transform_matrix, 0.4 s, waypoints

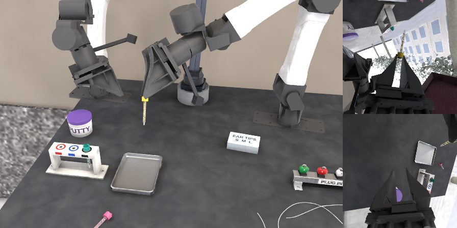R 227 -152 122, 23 48 -85, 78 43 46, 30. L 301 -46 169, 76 -59 -28, 63 57 53, 14. Camera 1012 219 599, -81 -23 -54, -28 96 0
right matrix: -0.582 0.778 0.234 0.227 0.766 0.429 0.478 -0.152 0.272 0.458 -0.846 0.122; gripper: 0.030
left matrix: 0.155 0.634 0.758 0.301 0.575 0.565 -0.591 -0.046 -0.803 0.528 -0.277 0.169; gripper: 0.014

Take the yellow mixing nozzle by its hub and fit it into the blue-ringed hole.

right matrix: -0.542 0.801 0.256 0.220 0.801 0.399 0.447 -0.164 0.256 0.447 -0.857 0.118
left matrix: -0.063 0.784 0.618 0.352 0.542 0.547 -0.638 -0.115 -0.838 0.295 -0.459 0.179; gripper: 0.004
